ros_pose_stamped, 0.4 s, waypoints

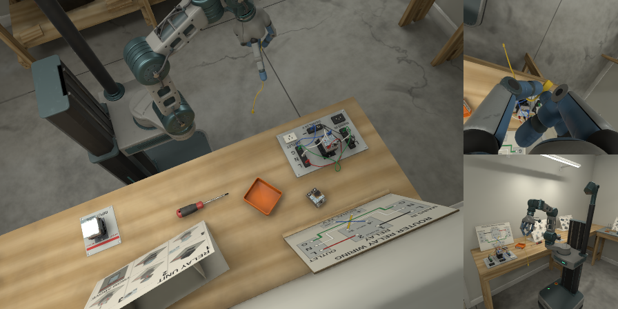R 493 -91 1195, 31 4 -95, 90 -32 28, 1, tips 0 -9 157, -24 0 99, 0 11 156, -127 0 135. Base. Camera 200 -737 1996, 8 38 -92, 93 -37 -7
pose: {position: {x: 0.4931, y: -0.0907, z: 1.1951}, orientation: {x: 0.802, y: 0.577, z: 0.137, w: 0.075}}
gripper: {position: 0.0005}
thumb: {thumb_x: 0.0000, thumb_y: -0.0090, thumb_z: 0.1573}
index: {index_x: -0.0239, index_y: 0.0000, index_z: 0.0990}
middle: {middle_x: 0.0000, middle_y: 0.0105, middle_z: 0.1555}
ring: {ring_x: -0.1266, ring_y: 0.0000, ring_z: 0.1353}
base: {forward: 0.0000, left: 0.0000, turn_left: 0.000}

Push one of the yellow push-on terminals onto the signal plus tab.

pose: {position: {x: 0.4962, y: -0.0906, z: 1.1935}, orientation: {x: 0.802, y: 0.577, z: 0.135, w: 0.074}}
gripper: {position: 0.0003}
thumb: {thumb_x: 0.0000, thumb_y: 0.0011, thumb_z: 0.1519}
index: {index_x: -0.0241, index_y: 0.0000, index_z: 0.0990}
middle: {middle_x: 0.0000, middle_y: -0.0006, middle_z: 0.1494}
ring: {ring_x: -0.1272, ring_y: 0.0000, ring_z: 0.1347}
base: {forward: 0.0882, left: 0.0001, turn_left: 0.002}
